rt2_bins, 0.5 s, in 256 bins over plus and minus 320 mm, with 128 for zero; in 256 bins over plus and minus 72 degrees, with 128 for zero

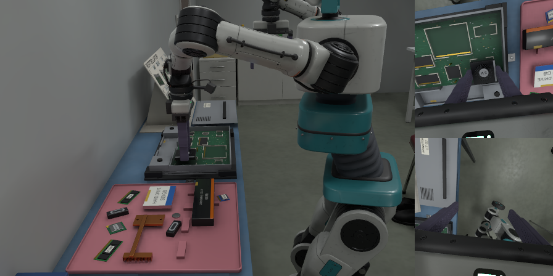R 299 -379 219, 0 0 -100, -96 -29 0, 128. L 449 159 57, 0 0 -100, -30 95 0, 59. Base. Camera 19 1152 503, 32 -88 -35, -94 -32 -4

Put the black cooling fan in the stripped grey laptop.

0 128 128 125 128 128 128 0 128 128 128 128 128 128 163 128 128 128
